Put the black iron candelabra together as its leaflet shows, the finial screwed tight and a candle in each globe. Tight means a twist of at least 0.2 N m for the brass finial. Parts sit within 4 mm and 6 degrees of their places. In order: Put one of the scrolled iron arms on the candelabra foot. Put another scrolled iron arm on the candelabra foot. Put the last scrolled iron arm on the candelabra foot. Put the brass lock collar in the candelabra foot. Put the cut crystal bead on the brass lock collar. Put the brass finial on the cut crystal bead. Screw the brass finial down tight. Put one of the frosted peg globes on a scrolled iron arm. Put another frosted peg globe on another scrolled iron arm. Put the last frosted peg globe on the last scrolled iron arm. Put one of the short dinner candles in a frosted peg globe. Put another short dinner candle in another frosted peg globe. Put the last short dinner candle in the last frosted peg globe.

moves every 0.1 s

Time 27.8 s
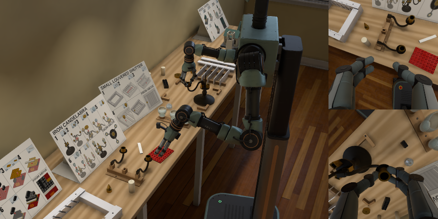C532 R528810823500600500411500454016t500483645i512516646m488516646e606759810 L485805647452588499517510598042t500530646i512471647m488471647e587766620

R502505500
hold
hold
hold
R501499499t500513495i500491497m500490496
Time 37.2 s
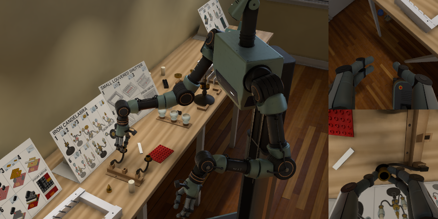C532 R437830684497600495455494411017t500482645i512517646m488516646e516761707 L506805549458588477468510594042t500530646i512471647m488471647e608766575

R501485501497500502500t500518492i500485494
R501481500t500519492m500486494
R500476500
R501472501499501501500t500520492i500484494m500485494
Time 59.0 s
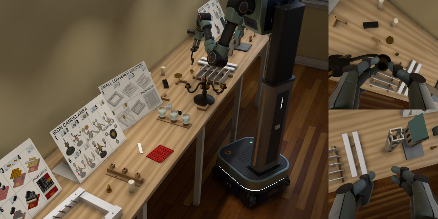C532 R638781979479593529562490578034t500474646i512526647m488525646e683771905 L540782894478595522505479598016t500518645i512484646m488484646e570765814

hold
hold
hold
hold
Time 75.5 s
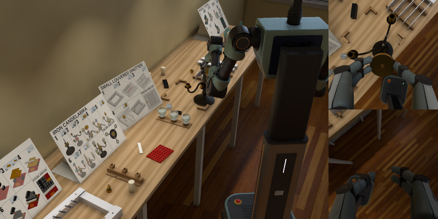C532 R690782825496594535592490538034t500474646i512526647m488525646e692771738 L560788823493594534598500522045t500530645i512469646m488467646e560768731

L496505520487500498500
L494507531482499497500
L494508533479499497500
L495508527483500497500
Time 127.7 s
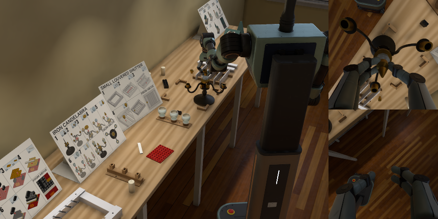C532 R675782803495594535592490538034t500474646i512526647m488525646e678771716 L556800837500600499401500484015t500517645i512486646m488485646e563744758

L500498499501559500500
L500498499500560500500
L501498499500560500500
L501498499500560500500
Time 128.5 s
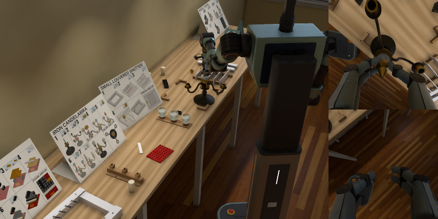C532 R675782803495594535592490538034t500474646i512526647m488525646e678771716 L556800838500600500475500597015t500517645i512486646m488485646e562744758

hold
hold
Li500511496m500515494
hold
L500498498500499500500t500491496i500505498m500508497
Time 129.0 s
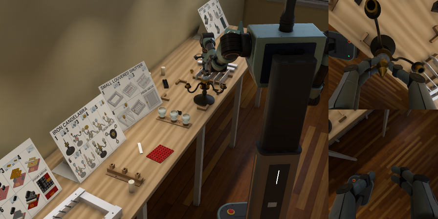C532 R675782803495594535592490538034t500474646i512526647m488525646e678771716 L556800838500600500475500597016t500517645i512485646m488484647e562744758

Lt500499500i500500501m500500501
L500498498500496500500t500501500i500498500m500498500
L500498499500492500500t500502500i500497500m500497500
L500499499500479500500t500503499i500496499m500496499
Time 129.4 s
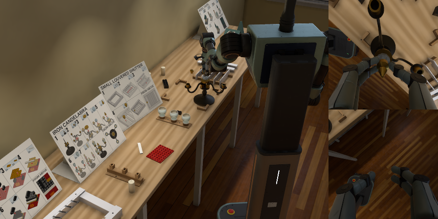C532 R675782803495594535592490538034t500474646i512526647m488525646e678771716 L556800838500600500467500594021t500520646i512483647m488482647e562744758

L501499499500460500500t500506500i500493500m500493500
L501499498500446500500i500492500m500494500
L501499499500442500500t500503500i500495500m500496500
L500499499500440500500i500498500m500499500
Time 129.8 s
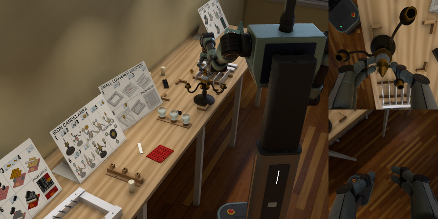C532 R675782803495594535592490538034t500474646i512526647m488525646e678771716 L556800838500600500412500548032t500525645i512476646m488476647e562744758

L500499499500441500500
L500499498500440500500
L500499498500441500500
L500498499500441500500
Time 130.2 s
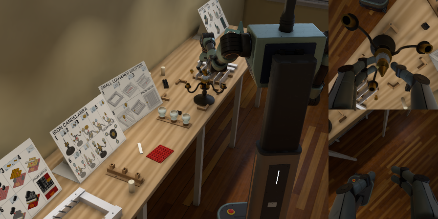C532 R675782803495594535592490538034t500474646i512526647m488525646e678771716 L556800838500600500403500477032t500525645i512476646m488476647e562744758

L500498499500441500500
L501499499500441500500
L501499499500441499500
L500499499500441499500
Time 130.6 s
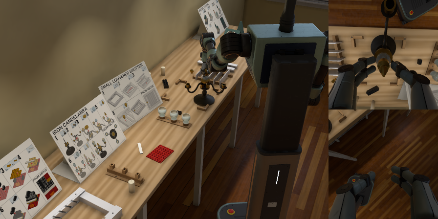C532 R675782803495594535592490538034t500474646i512526647m488525646e678771716 L556800838500600500462500408032t500525645i512476646m488476647e563744758

L499498499500442500500
L500499498500441500500
L501498498500441500500
L500499498500442500500
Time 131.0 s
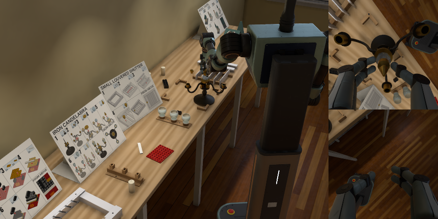C532 R675782803495594535592490538034t500474646i512526647m488525646e678771716 L556800838500600500542500409032t500525645i512476646m488476647e562744758

L500499499500442500500
L500499499500440500500
L500499499500441500500
L500499499500441500500
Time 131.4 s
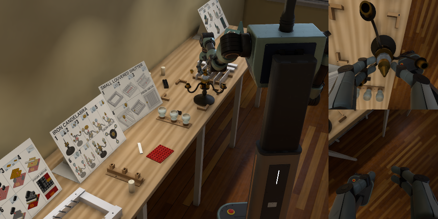C532 R675782803495594535592490538034t500474646i512526647m488525646e678771716 L556800838500600500596500470032t500525645i512476646m488476647e562744758

L501499498500441500500
L501498498500441500500
L500499498499441500500
L500499499499440500500
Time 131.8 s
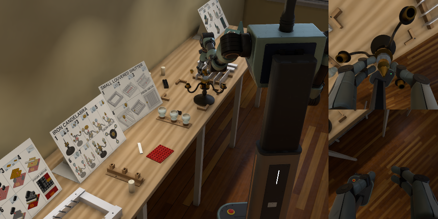C532 R675782803495594535592490538034t500474646i512526647m488525646e678771716 L556800838500600500586500550032t500525645i512476646m488476647e562744758

L500499499500441500500
L500498499500440500500
L500499499500440500500
L500499499500453500500
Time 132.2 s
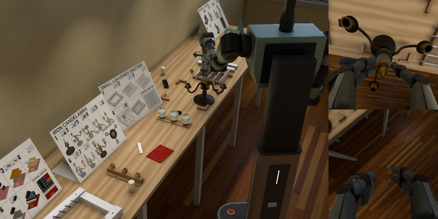C532 R675782803495594535592490538034t500474646i512526647m488525646e678771716 L556800838500600500521500598032t500525645i512476646m488476647e562744758

L501499499500475500500
L501498498500493500500
hold
L500499499
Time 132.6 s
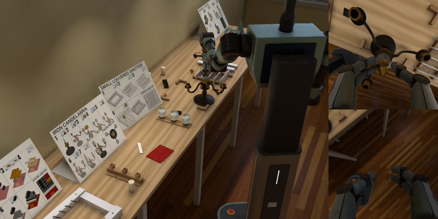C532 R675782803495594535592490538034t500474646i512526647m488525646e678771716 L556800838500600500509500600032t500525645i512476646m488476647e562744758

hold
hold
Lt500496500i500504500m500506500
hold
Lt500496500i500505500
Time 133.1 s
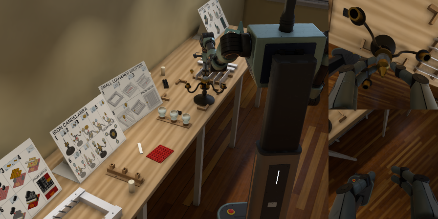C532 R675782803495594535592490538034t500474646i512526647m488525646e678771716 L556800838500600500509500600029t500523645i512477646m488478647e562744758

Lt500496500i500505500m500506499
Lt500496500i500504500m500506499
Lt500496500i500504500m500501499
Lt500501500i500505500
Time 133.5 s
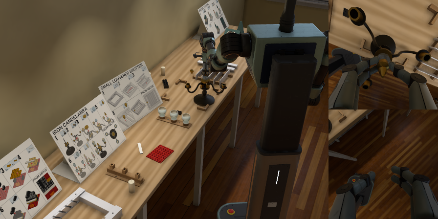C532 R675782803495594535592490538034t500474646i512526647m488525646e678771716 L556800838500600500509500600020t500520645i512483646m488482647e562744758

hold
Lt500499500i500501500m500501500
Lt500488496i500507497m500508498
Lt500479492i500514494m500515495
Lt500474488i500519492m500520492
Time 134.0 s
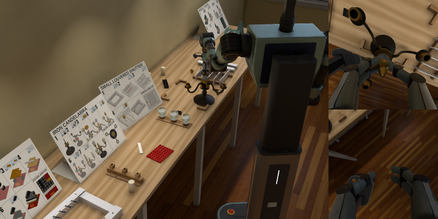C532 R675782803495594535592490538034t500474646i512526647m488525646e678771716 L556800838500600500509500600016t500517645i512486646m488483646e562744758

L500498498500512500500t500476488i500518492
L500498498500535500500t500476488i500519492m500520492
L500499498500553500500i500518492m500520492
L500498498501559500500
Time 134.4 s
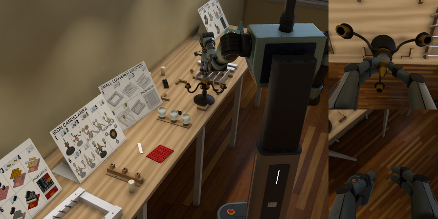C532 R675782804495594535592490538034t500474646i512526647m488525646e678771716 L556800838500600499557500582015t500517645i512486646m488483646e562743758

L500498498501561500500
L500499498501561500500
L500498498500561501500
L499498498500561500500
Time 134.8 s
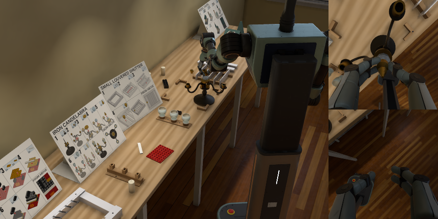C532 R675782803495594535592490538034t500474646i512526647m488525646e678771716 L557800838500600500599500511015t500517645i512486646m488483646e563744758

L499498498500560500500
L499498498501561500500
L499498499501559500500
L498498499500561500500
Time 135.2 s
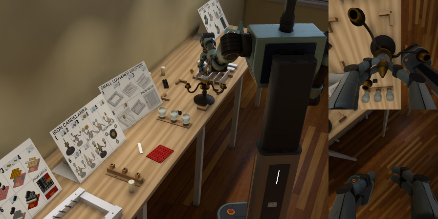C532 R675782803495594535592490538034t500474646i512526647m488525646e678771716 L557800838500600500581500441015t500517645i512486646m488483646e563744758

L498498499500561500500
L498498499500561500500
L498498500501560500500
L498498500501559500500
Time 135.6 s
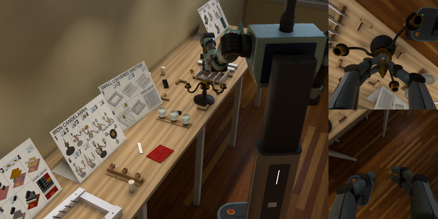C532 R675782803495594535592490538034t500474646i512526647m488525646e678771716 L557800837500600500498500400015t500517645i512486646m488483646e563744758

L498498500501561500500
L499499500500560500500
L499498500500561500500
L499498501500561500500
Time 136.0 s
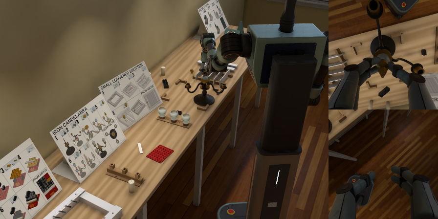C532 R675782803495594535592490538034t500474646i512526647m488525646e678771716 L556800837500600500424500435015t500517645i512486646m488483646e563744758

L499498501501560500500
L500498500501560500500
L500498500501560500500
L500498500500560500500
